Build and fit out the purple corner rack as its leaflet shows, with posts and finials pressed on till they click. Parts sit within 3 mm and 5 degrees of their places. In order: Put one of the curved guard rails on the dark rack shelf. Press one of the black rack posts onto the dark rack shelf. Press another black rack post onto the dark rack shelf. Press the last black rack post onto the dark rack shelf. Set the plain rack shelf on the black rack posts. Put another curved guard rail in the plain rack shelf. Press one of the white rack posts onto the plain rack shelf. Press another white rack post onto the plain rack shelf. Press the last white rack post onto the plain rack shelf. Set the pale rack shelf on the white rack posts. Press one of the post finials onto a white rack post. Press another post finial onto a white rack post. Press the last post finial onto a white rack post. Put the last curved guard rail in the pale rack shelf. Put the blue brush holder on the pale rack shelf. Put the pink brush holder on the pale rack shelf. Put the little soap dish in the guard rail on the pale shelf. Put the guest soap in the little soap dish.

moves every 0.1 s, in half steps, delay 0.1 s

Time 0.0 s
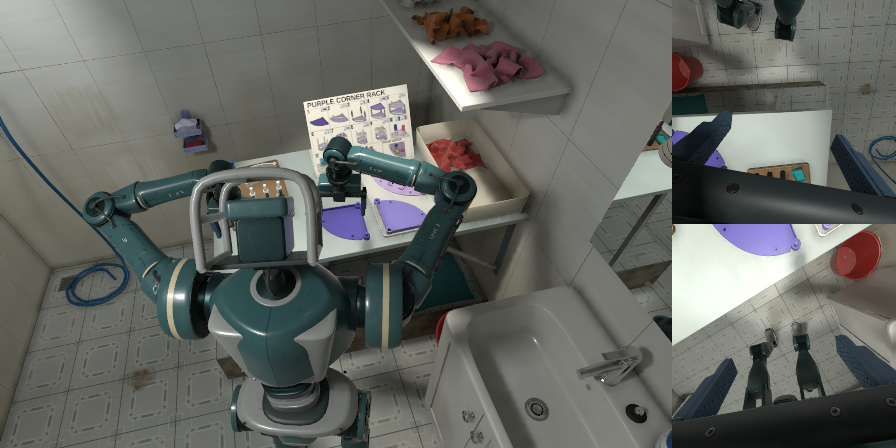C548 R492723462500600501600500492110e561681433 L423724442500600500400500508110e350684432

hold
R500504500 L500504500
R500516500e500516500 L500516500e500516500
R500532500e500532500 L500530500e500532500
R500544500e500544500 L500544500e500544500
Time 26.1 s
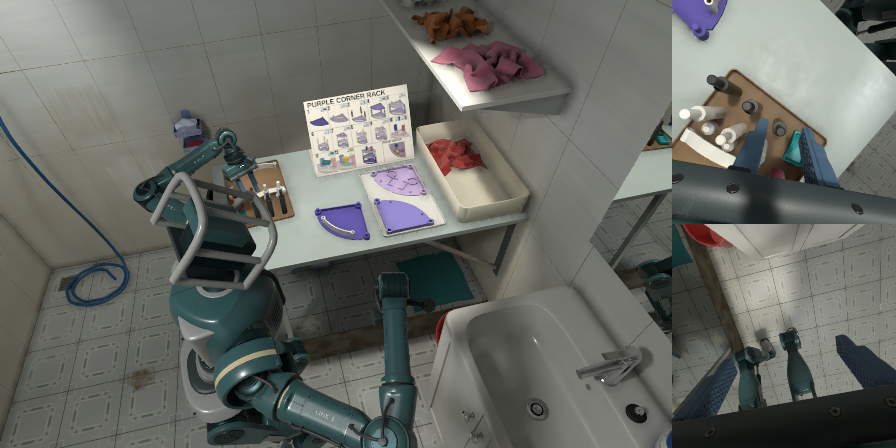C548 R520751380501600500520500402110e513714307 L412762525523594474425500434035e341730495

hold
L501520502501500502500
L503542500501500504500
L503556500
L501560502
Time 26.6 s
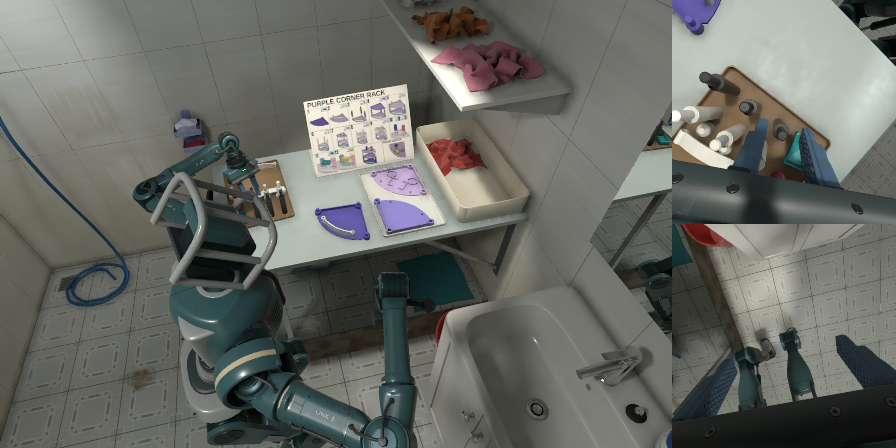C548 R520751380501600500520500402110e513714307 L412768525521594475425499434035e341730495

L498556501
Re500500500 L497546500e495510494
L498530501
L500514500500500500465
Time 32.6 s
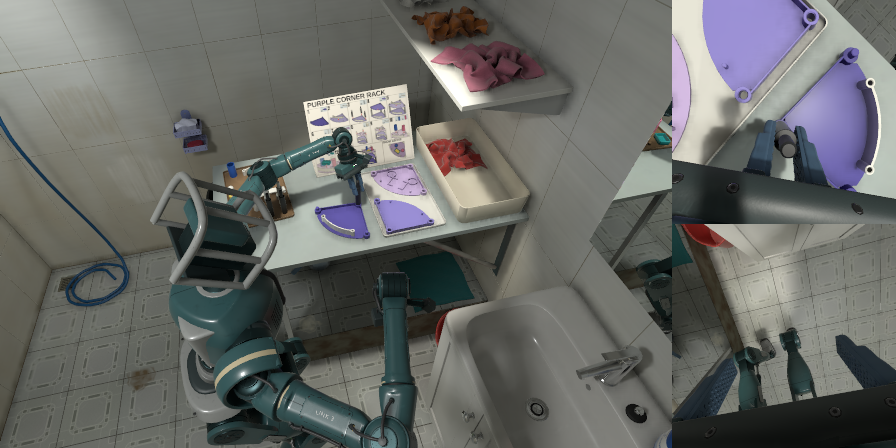C548 R520751380501600500520500402110e513713307 L506776535522594475425500434020e425739523

L499510498500500500511
L500508500
L498502501
hold
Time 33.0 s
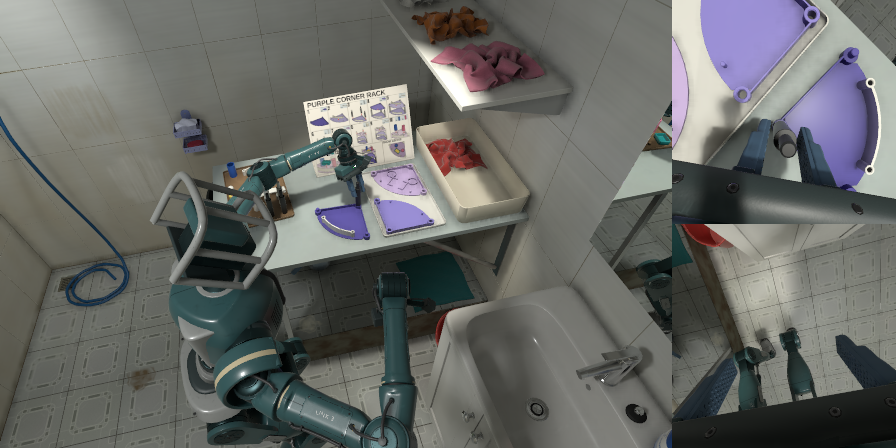C548 R520751380501600500520500402110e513713307 L506777535522594475425500434031e425740523

L497496502
L489474513
L473452525
L446458535
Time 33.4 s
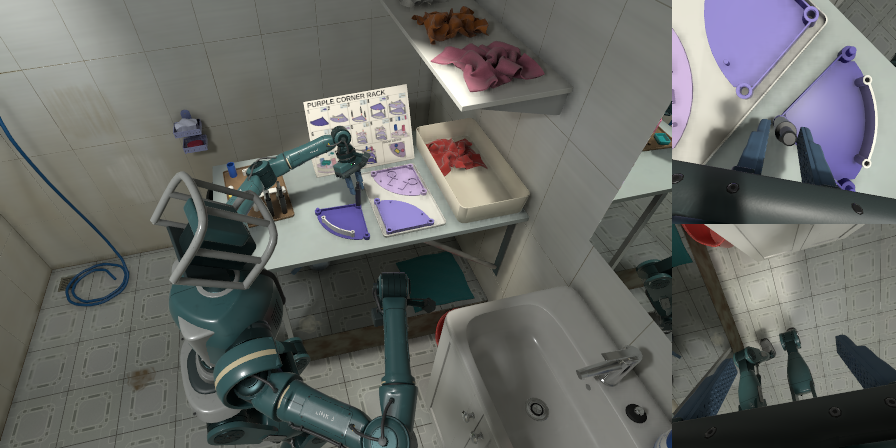C548 R520751380500600500520500402110e513713307 L504773537522594475425500434031e425739524

L419478535500500500504
L397494516
L384494491
L378484476
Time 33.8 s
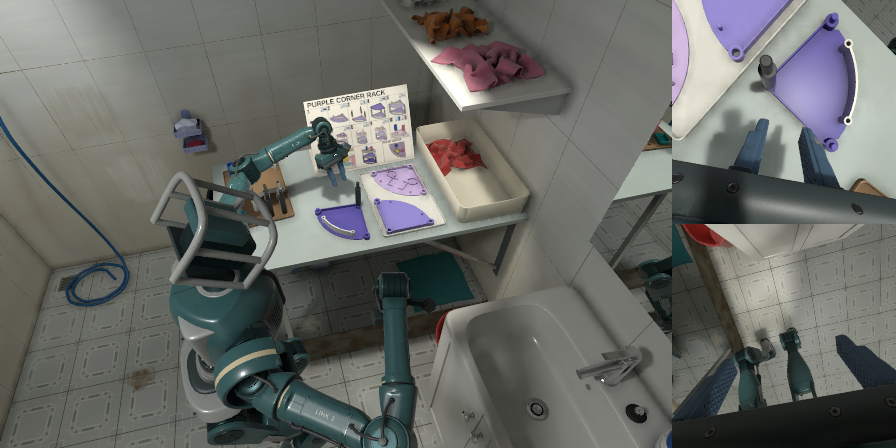C548 R520751380500600500520500402110e513713307 L483769541522594475425500434035e404736527

L375474473
L377472471497500500500
L377472471
L375476473e379444447
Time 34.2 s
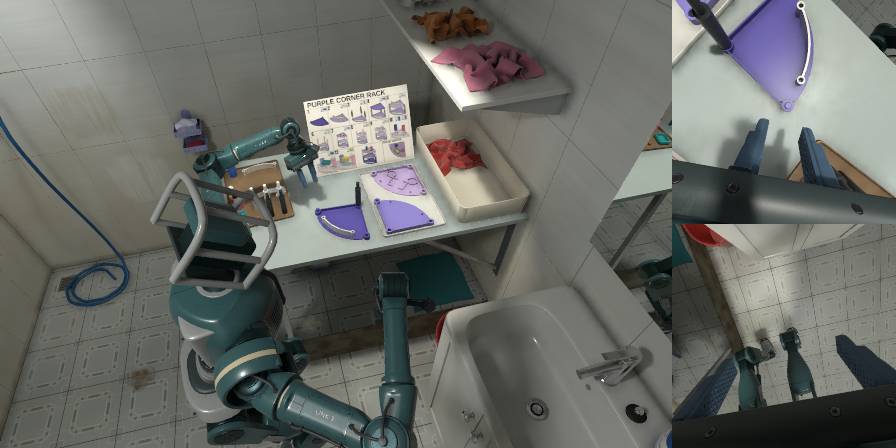C548 R520751380500600500520500402110e513713307 L456763536523594475425500434035e376725521

L378484473e389454438
L384496474e399460430
L395504476e416464430
L416506480500500500500e436478440
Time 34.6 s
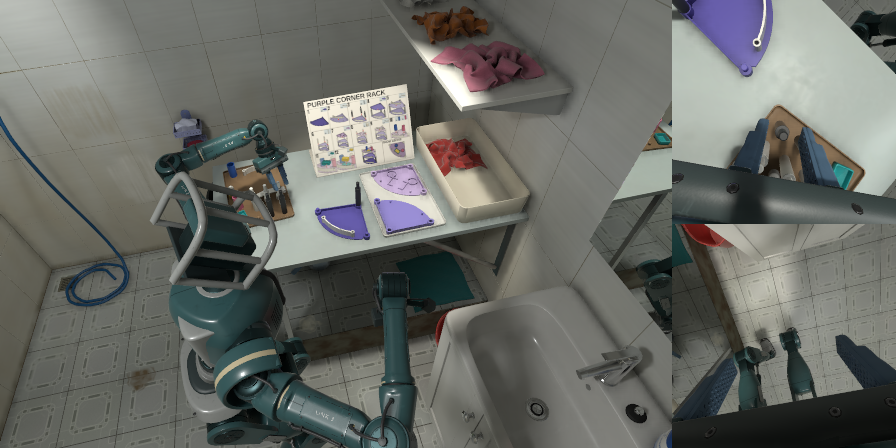C548 R520751380501600500520500402110e513714307 L432761530522594475425500434035e354716507

L441504487
L468504494
hold
hold
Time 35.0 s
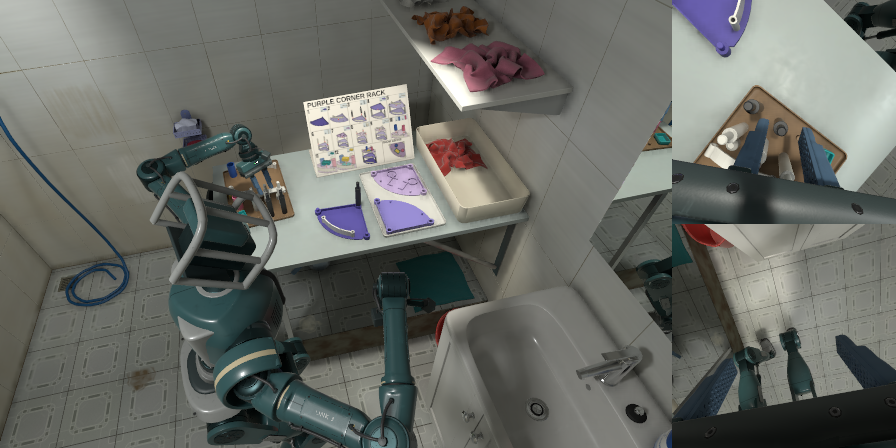C548 R520751380501600500520500402110e513713307 L424762528523594475425500434035e348715501

hold
L502520499500500503500
L502542499
L503558500500500503500
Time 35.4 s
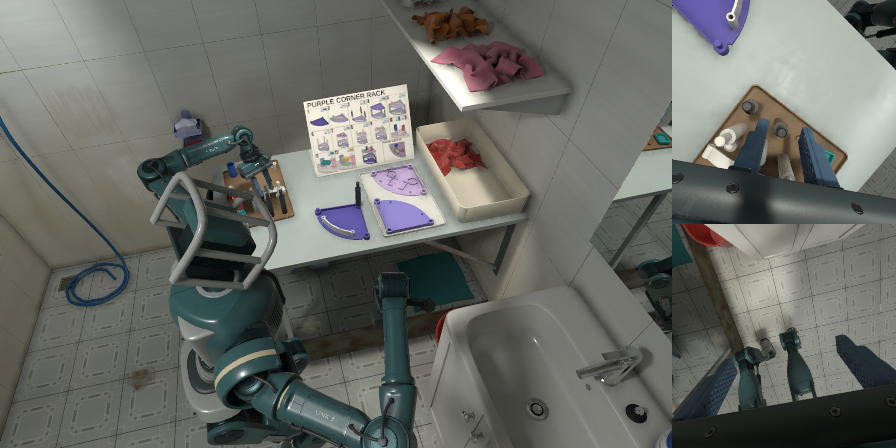C548 R520751380501600500520500402110e513713307 L424766528521594474425499434035e349715502

L501562502
L498556501
L498546501
L500530500
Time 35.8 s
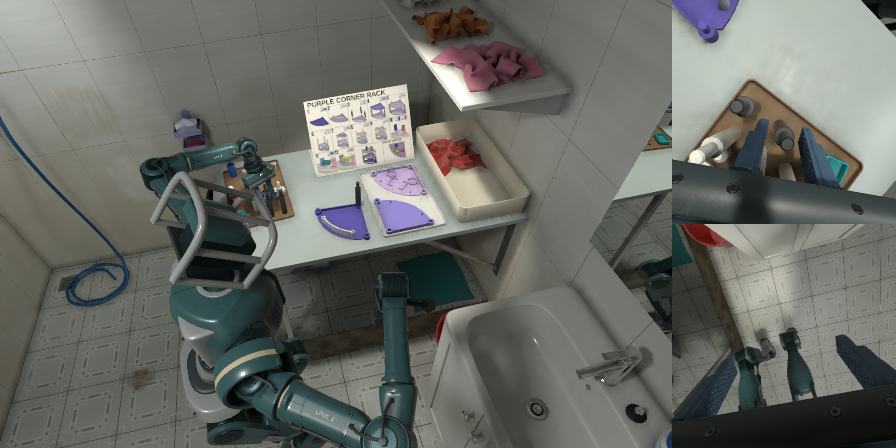C548 R520751380501600500520500402110e513713307 L424778528521594474425498434035e350715503

L500514500502500499465
hold
hold
hold
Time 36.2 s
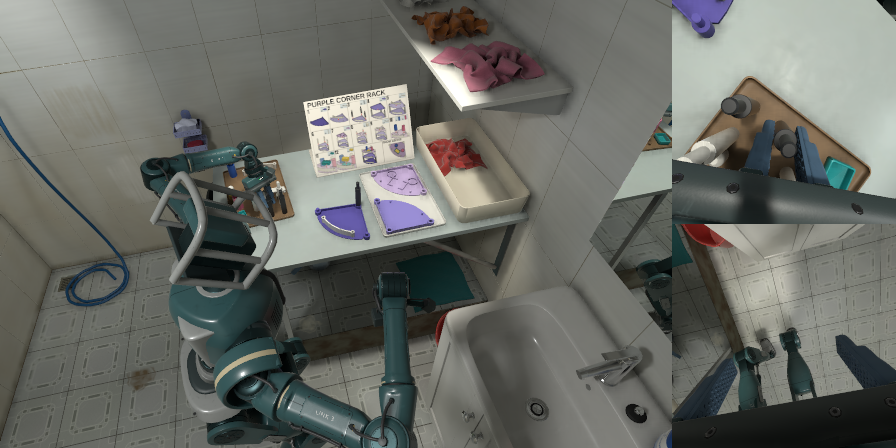C548 R520751380501600500520500402110e513713307 L424780528521594475425499434020e349715503

hold
L500500500
L500496500
L500476500
L500448500
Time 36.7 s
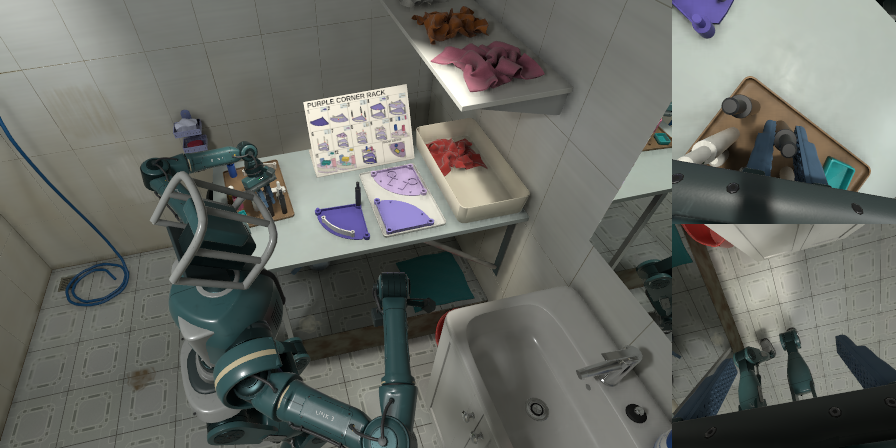C548 R520751380501600500520500402110e513713307 L424778528521594475425499434020e349715502

L506412501e500502500
L514382499500502500500e511506512
L528368501500506500500
L547380503497510500500
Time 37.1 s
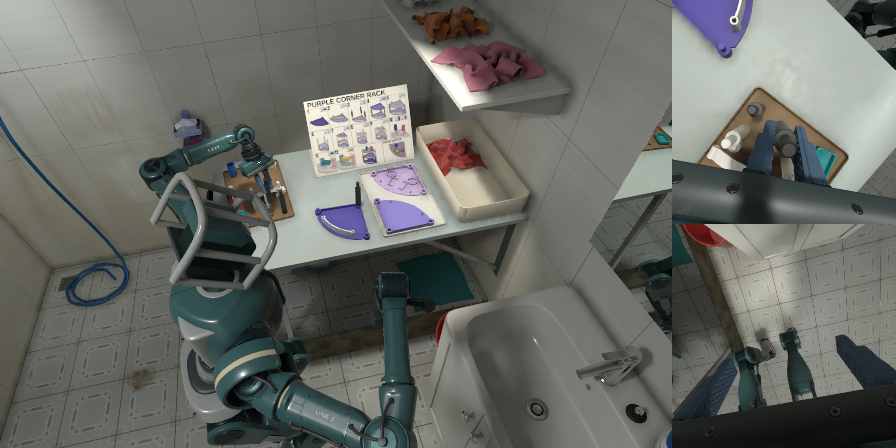C548 R520751380501600500520500402110e513714307 L427755529521595475424500435020e351715504

L581432505497516500500
L609492509497520500500
L614548510499520498500
L602584510499518498500
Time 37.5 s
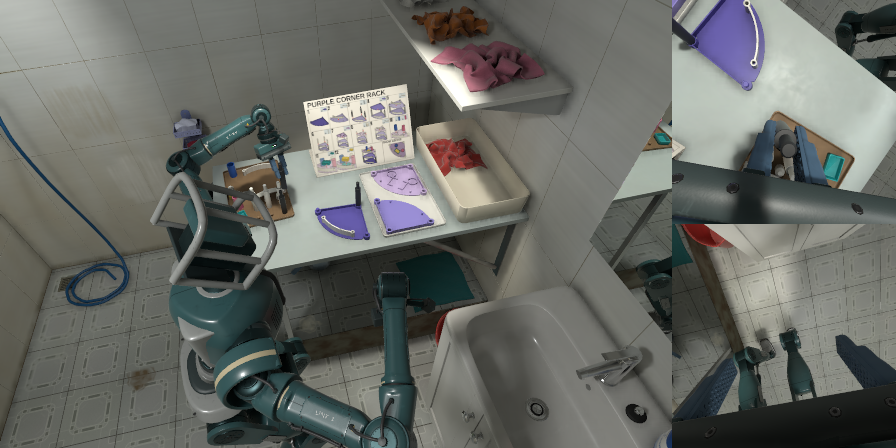C548 R520751380501600500520500402110e513714307 L447750530518594471416499446020e371722519

L586594509502516499500
L575586507502514499500
L558568504502510499500
L540548503502506499500
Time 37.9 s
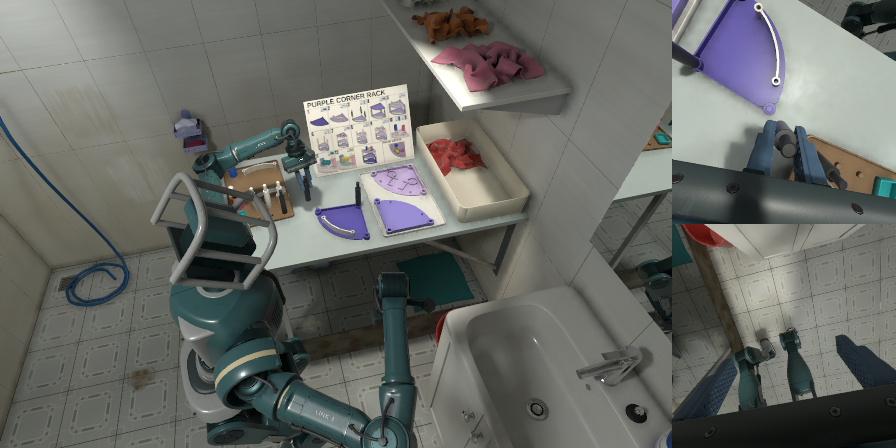C548 R520751380501600500520500402110e513714307 L463767532515594469411499455020e385731524

L522528503
L511514502
hold
L500502500
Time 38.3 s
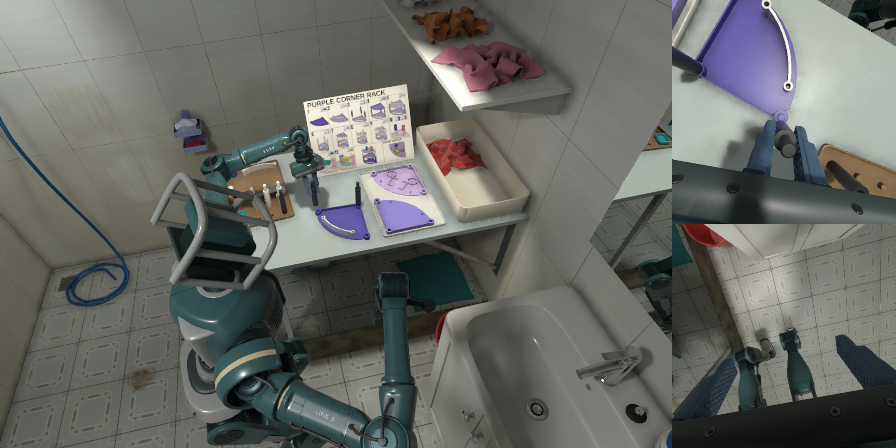C548 R520751380501600500520500402110e513714307 L466771532515594470410500455020e387733525

hold
hold
L506502488
L512506476500500503500
L511508482
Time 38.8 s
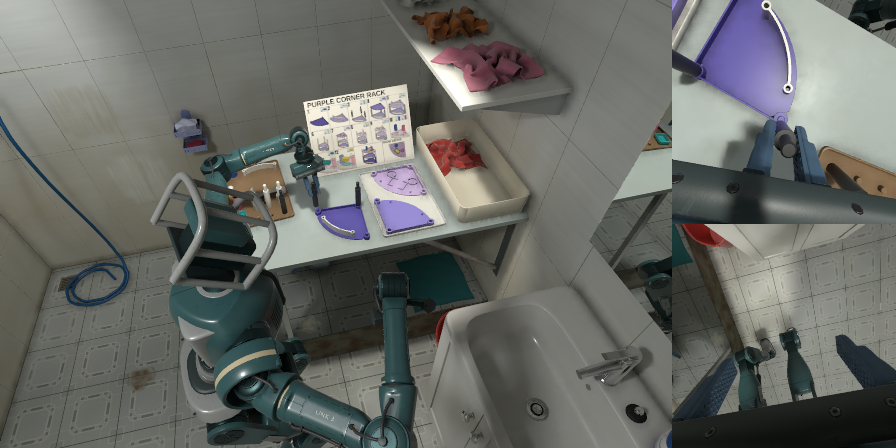C548 R520751380501600500520500402110e513714307 L467772530515594470410500455020e388733525

L505508494501500502500
L500510500
L499510498
L500514500
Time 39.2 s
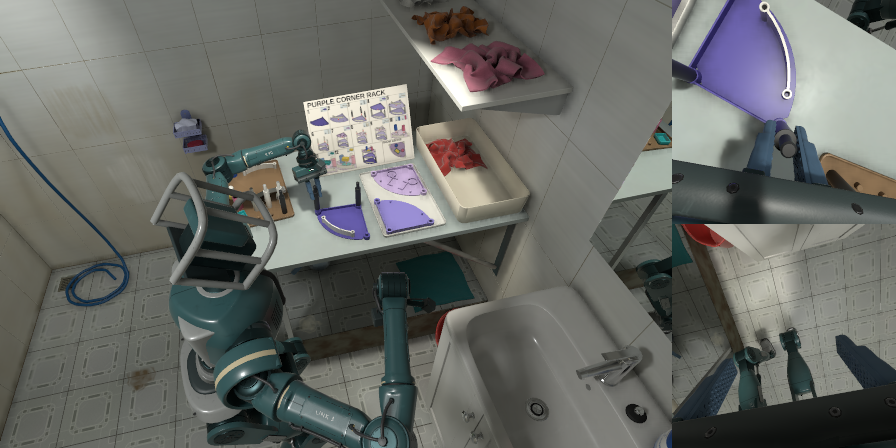C548 R520751380501600500520500402110e513714307 L467774529514594470411499455020e388734525

L500520500
L500524500
L500520500
L502522499
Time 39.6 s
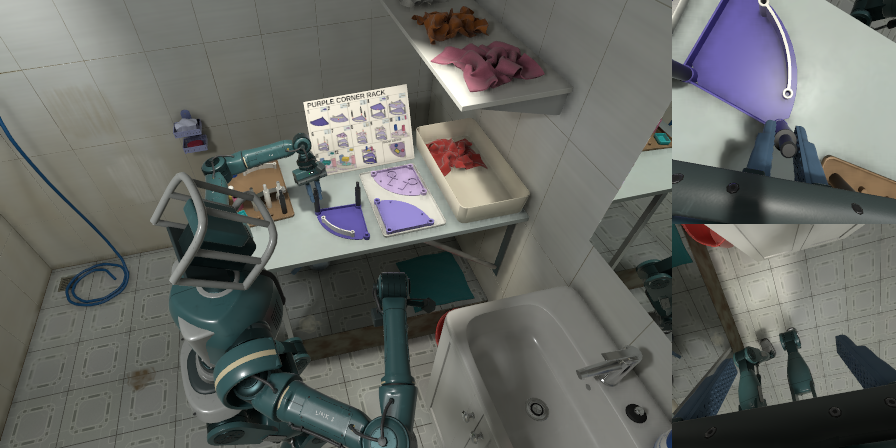C548 R520751380501600500520500402110e513714307 L467777529514594470410500455020e388734525

L502528499
hold
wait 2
L502516499
L500506500
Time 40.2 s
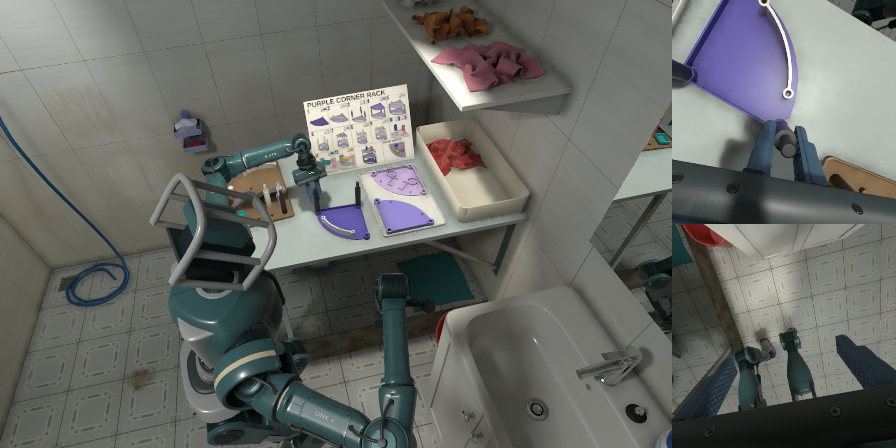C548 R520751380501600500520500402110e513714307 L467777529514594470411500455020e388734525

L500498500
L500490500
hold
hold
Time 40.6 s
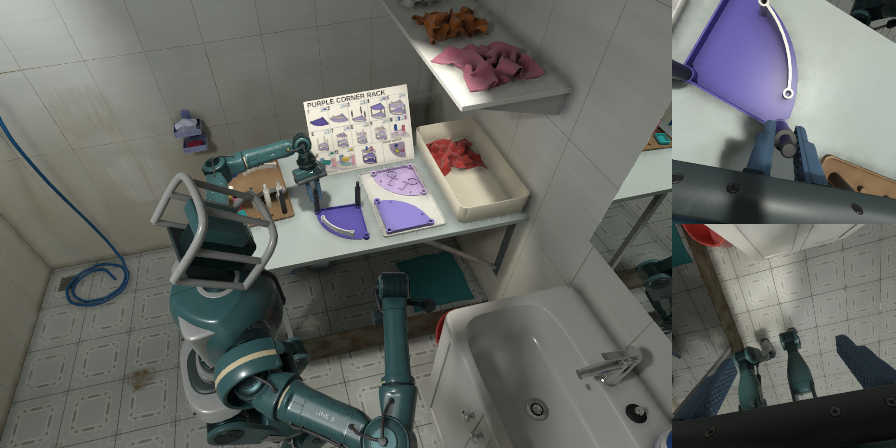C548 R520751380501600500520500402110e513714307 L467776529514595470410499455020e388734525

L500496500
hold
L500498500
hold
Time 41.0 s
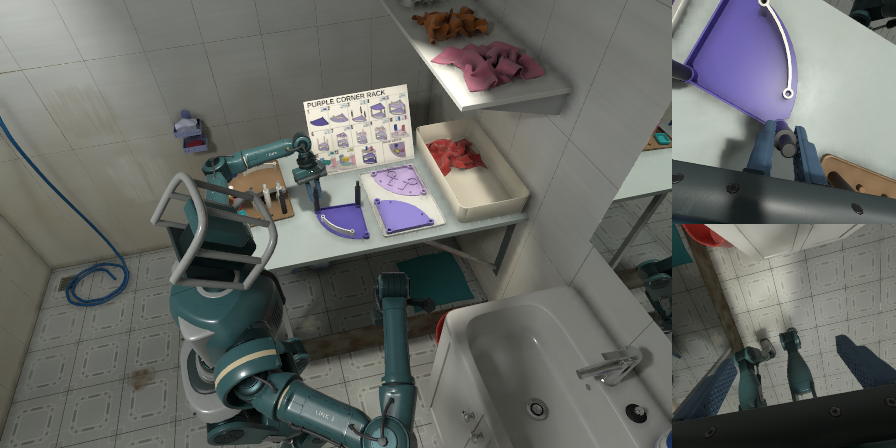C548 R520751380501600500520500402110e513714307 L467775529514595470410499455020e388734525

hold
L500506500
L500510500499500498511
L500508500
L500502500500500500500
hold
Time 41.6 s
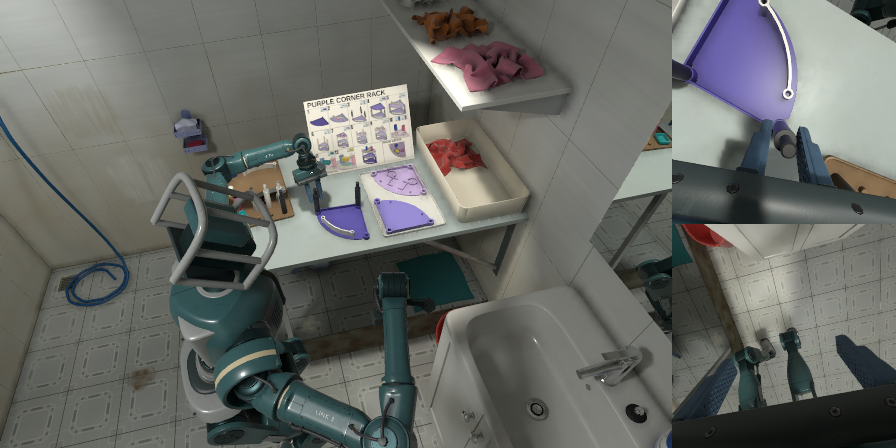C548 R520751380501600500520500402110e513714307 L467777529514594470410499456031e388734525

L500496503
L493476515
L483454527
L461450541506504501500
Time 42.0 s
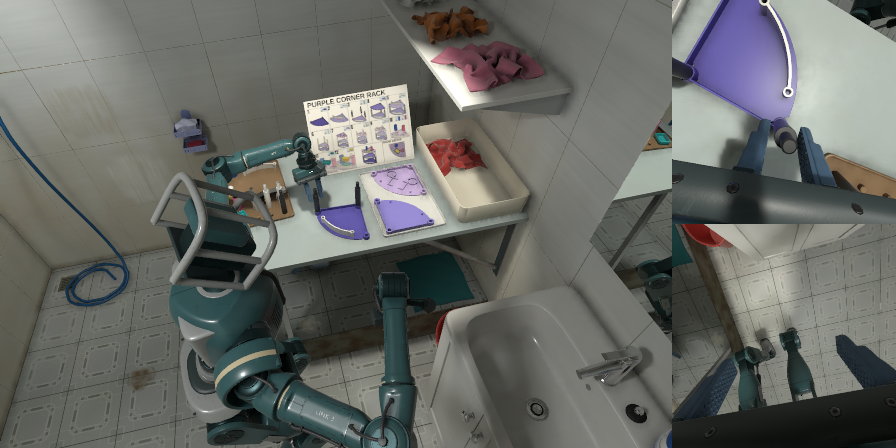C548 R520751380501600500520500402110e513714307 L466773531514594470410499456031e388733525

L439460545511510504504
L419468525520516507500
L409474495527522510500
L409480480530524510500
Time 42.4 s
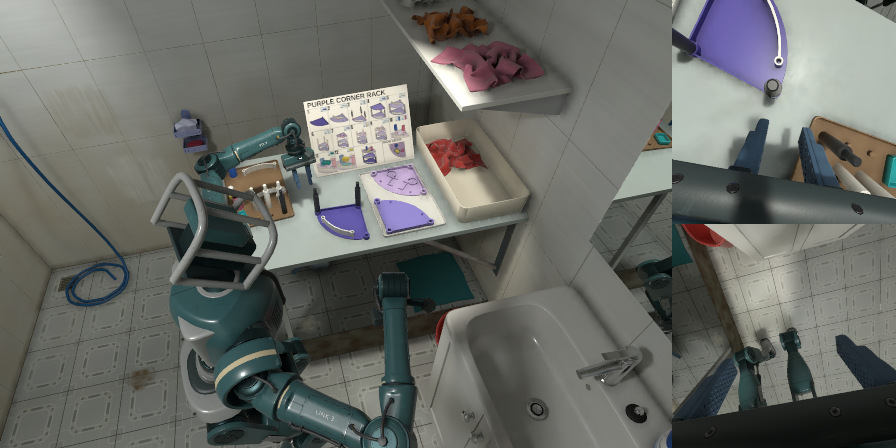C548 R520751380500600500520500402110e513714307 L452765537508598480407500464035e377726522

L417486479527522510500e424456461
L433496483522518506500
L451502487515514504500
L475504493508508504500
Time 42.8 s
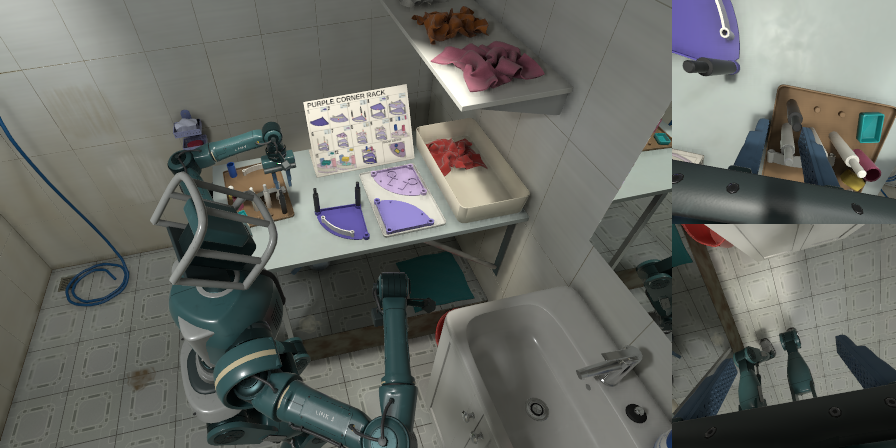C548 R520751380501600500520500402110e513714307 L436763533501600498402501478035e363717514

hold
L500500500500500500500
hold
hold
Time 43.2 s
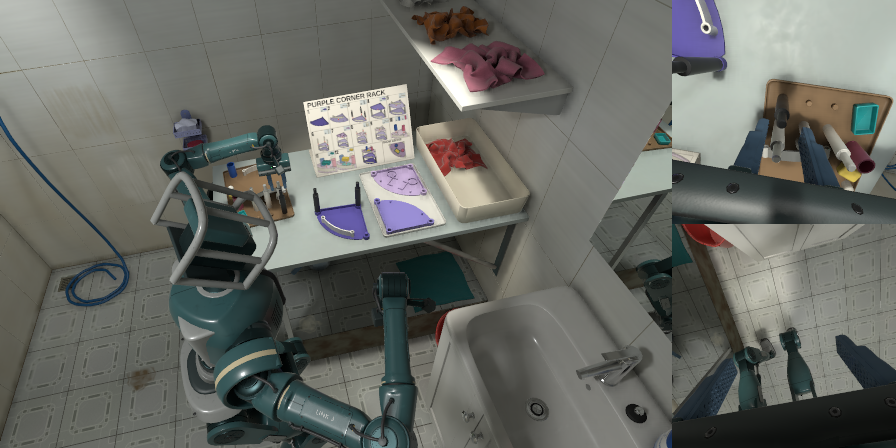C548 R520751380500600500520500402110e513714307 L434763533500600500402500481035e362717513

L503504500501500502500
L506512501
L504526499501500502500
L501538502
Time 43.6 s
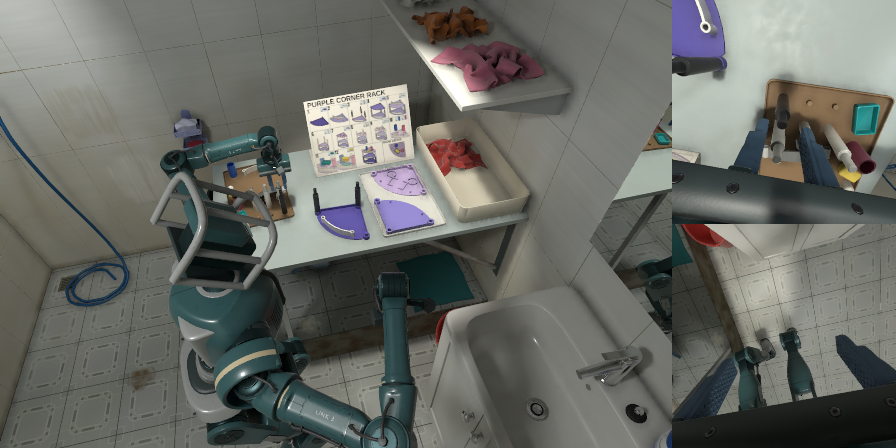C548 R520751380501600500520500402110e513714307 L435764533500600501402500481035e363717514

L500550503
L500556500
L500552500
L500542500
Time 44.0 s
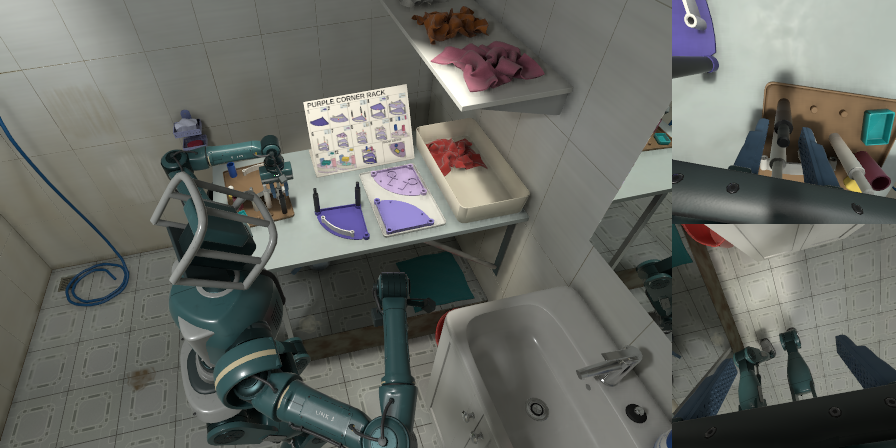C548 R520751380501600500520500402110e513714307 L435775533499600501402499481035e363716514

L500528500
L500514500500500500465
hold
hold
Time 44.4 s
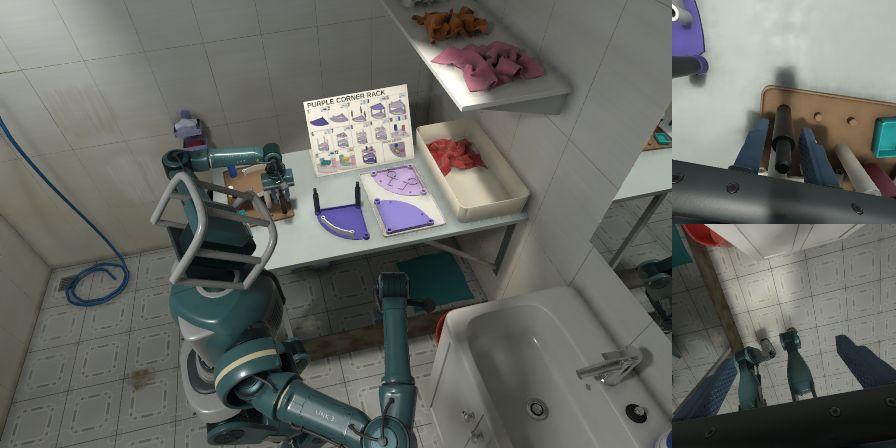C548 R520751380501600500520500402110e513714307 L435780533499600501402499481027e363716514

hold
hold
hold
L500496500
L500478500
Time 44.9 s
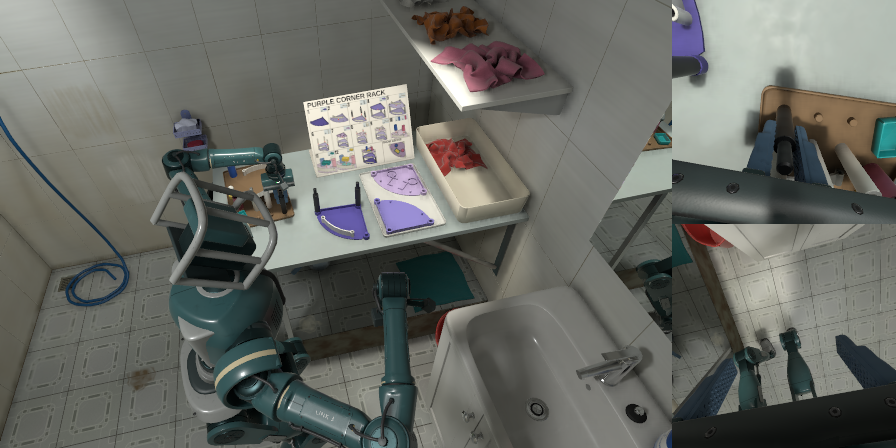C548 R520751380501600500520500402110e513714307 L435780533499600501402499481019e363716514

L503458498
L519448479500504500500
L541450458500510500500
L563470437500516500500
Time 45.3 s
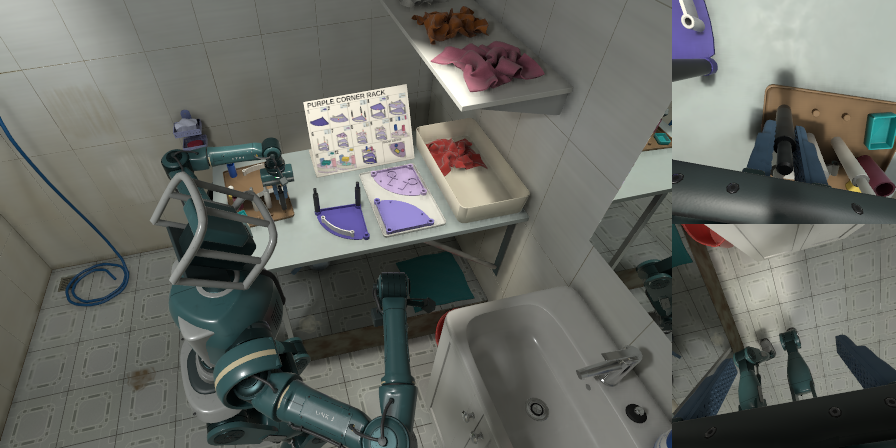C548 R520751380501600500520500402110e513714307 L438771530499600501402500483019e365718516

L577492423500520500500
L588502420498520501500
L594502426498520501500
L599500435500522500500e629568529
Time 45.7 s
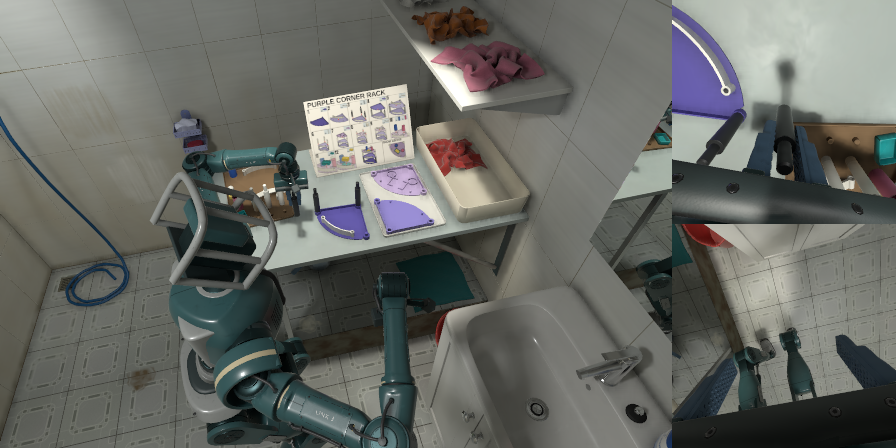C548 R520751380501600500520500402110e513714307 L454769514499600501400499496019e385731525

L604500443499522498500e635552515
L610500454499520498500e630524504
L613504461500520500500e619496497
L617504473502522499500e609480489
